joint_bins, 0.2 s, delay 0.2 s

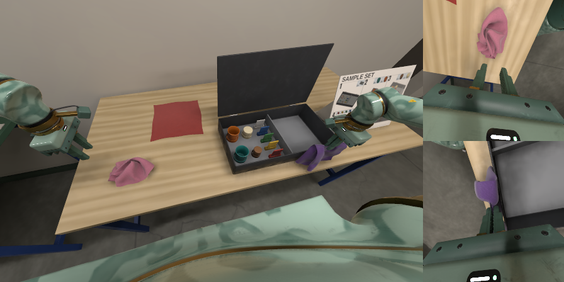R joints 99 96 -116 102 -119 84 -106, 307 -552 128, -4 -1 -100, 100 -2 -4, 4. L joints 117 59 -124 109 -109 86 -70, 440 316 220, 0 0 -100, -100 3 0, 30. Torso joints 379. Base. Head -14 55. Camera 122 -17 605, 56 -14 -82, -24 -97 0

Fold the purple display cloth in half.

123 116 125 116 135 120 131 0 128 128 128 128 128 128 128 69 128 128 128 128 128 128
